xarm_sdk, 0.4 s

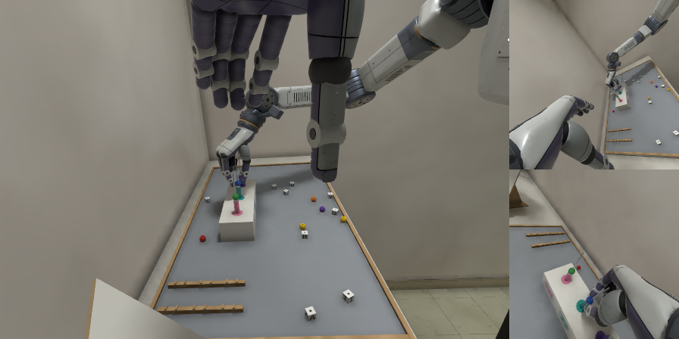R 563 -263 120, -5 9 -99, 88 48 0, 5, tips 15 32 124, 16 60 126, 7 43 68, -10 42 60, -22 40 55. L 479 151 363, 11 -23 -97, -40 88 -26, 96, tips 15 12 123, 21 -106 124, 4 -106 125, -13 -107 122, -28 -104 102. Base. Camera 493 349 408, 3 -92 -39, -100 -1 -7
right.set_servo_cartesian([563.4, -263.2, 119.5, 179.8, -6.0, 118.4])
right.set_gripper_position(42)
right.move_thumb(15.3, 31.9, 124.4)
right.move_index(15.9, 60.0, 126.0)
right.move_middle(6.8, 43.4, 67.6)
right.move_ring(-9.8, 41.7, 60.4)
right.move_little(-21.8, 40.0, 54.6)
left.set_servo_cartesian([478.6, 150.9, 363.4, -165.1, 0.2, -155.6])
left.set_gripper_position(850)
left.move_thumb(15.0, 12.0, 123.1)
left.move_index(21.1, -105.7, 124.2)
left.move_middle(4.0, -106.2, 125.3)
left.move_ring(-12.5, -106.9, 121.5)
left.move_little(-28.1, -104.4, 102.2)
base.move(0.0, 0.0, 0.0)

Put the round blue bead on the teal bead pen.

right.set_servo_cartesian([563.6, -263.4, 118.8, 179.9, -5.9, 118.4])
right.set_gripper_position(125)
right.move_thumb(15.2, 26.7, 124.3)
right.move_index(15.0, 67.6, 125.9)
right.move_middle(6.8, 44.4, 70.7)
right.move_ring(-9.8, 41.7, 62.4)
right.move_little(-20.8, 39.0, 58.6)
left.set_servo_cartesian([478.8, 150.8, 363.2, -165.1, 0.2, -155.6])
base.move(0.0, 0.2, 0.0)
